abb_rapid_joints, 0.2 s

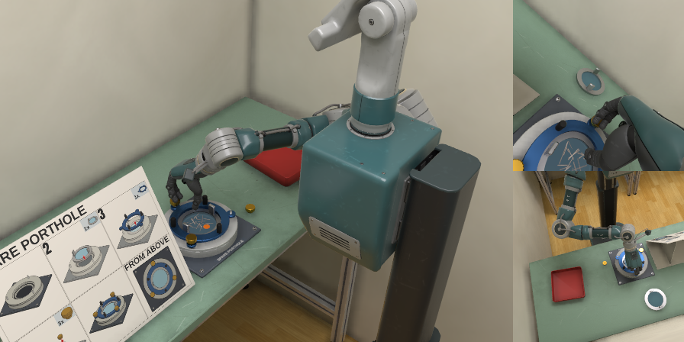R joints 48 34 -69 111 22 -81 65, 524 -30 82, 1 0 -100, 100 6 1, 40, tips 15 19 125, 24 74 126, 6 73 125, -10 40 66, -21 39 60. Torso joints 791. Base. Camera -366 870 1112, 48 -64 -60, -78 -62 3
MoveAbsJ [47.6,33.6,-68.6,110.5,22.1,-81.0,65.2], vmax, fine, tool0;
g_MoveTo 39.5;
Set_thumb [15.0,18.9,124.7];
Set_index [24.0,74.1,125.5];
Set_middle [6.4,72.8,125.0];
Set_ring [-9.8,40.5,65.9];
Set_little [-20.9,38.7,59.7];
Set_torso [791.4];
Set_base [0.0,0.0,0.0];

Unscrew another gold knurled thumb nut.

MoveAbsJ [49.6,32.2,-68.9,105.3,23.7,-78.2,63.4], vmax, fine, tool0;
g_MoveTo 40.4;
Set_thumb [15.0,18.8,124.7];
Set_index [23.9,75.2,125.5];
Set_middle [6.6,73.5,124.9];
Set_ring [-9.9,40.6,65.4];
Set_little [-20.7,38.7,59.8];
